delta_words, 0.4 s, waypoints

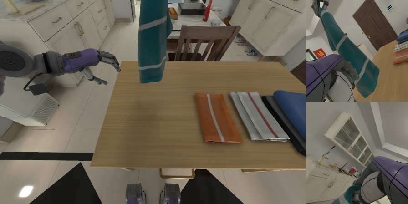R 6 -34 432, -42 75 52, -47 -67 58, 0, tips 14 38 126, 22 53 126, 5 52 126, -13 47 122. L -160 266 313, 41 87 29, -71 50 -49, 56, tips 15 -11 124, 21 -82 125, 4 -82 125, -13 -83 122. Base. Head 0 54. Camera 1213, 0 81 58, 100 0 0

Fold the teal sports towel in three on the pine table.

R right 0 open 1t508548472i495471485m500486492r500500500 L open 1t500500500i500500500m500500500r500500500 B500500500
